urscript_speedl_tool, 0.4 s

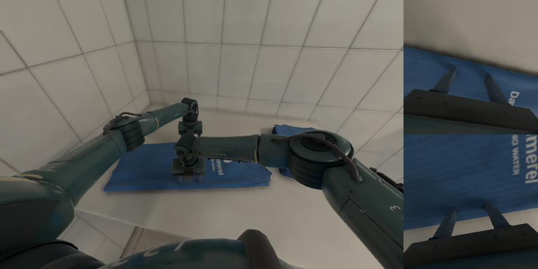R -46 509 325, -1 100 9, 100 1 5, 66. L -53 512 540, 0 100 -7, 100 0 4, 66. Base. Head 18 40. Camera 1340, 0 64 77, 100 0 0

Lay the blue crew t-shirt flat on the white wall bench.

speedl(in_tool([-0.001, -0.002, 0.010, 0.00, 0.00, 0.00]), a=5) # right
rq_move(102) # right
speedl(in_tool([-0.001, 0.000, 0.011, 0.00, 0.00, 0.00]), a=5) # left
rq_move(103) # left
set_base([0.000, 0.000, 0.000])
set_head([0.00, 0.00])
